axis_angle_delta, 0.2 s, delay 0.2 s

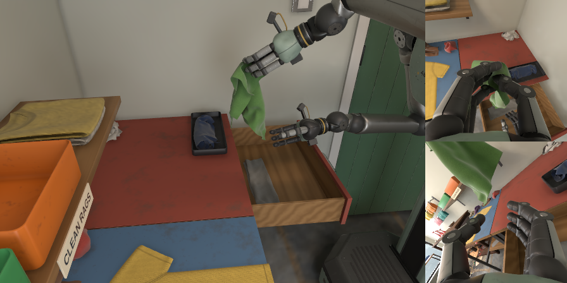R 554 -89 940, 96 26 -3, 18 -75 -63, 40, tips 0 -29 145, 23 28 146, 0 28 147, -23 28 147. L 669 -52 1207, 78 -28 -57, -34 -94 0, 0, tips 0 2 142, 23 1 142, 0 -14 147, -23 0 143. Base. Camera 839 796 1511, -5 -84 -54, -100 8 -3

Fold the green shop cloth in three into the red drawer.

right position: 0.1 2.0 0.9; rotation: 0.96 -0.14 -0.23 9.9; gripper: 4.1; thumb: 0.0 0.0 0.0; index: 0.0 0.1 0.0; middle: 0.0 0.1 0.0; ring: 0.0 0.1 0.0
left position: 0.0 0.0 0.0; thumb: 0.0 -1.1 -0.6; index: 0.0 0.0 0.0; middle: 0.0 1.4 -0.5; ring: 0.0 0.0 0.0
base: 0.0 0.0 0.0
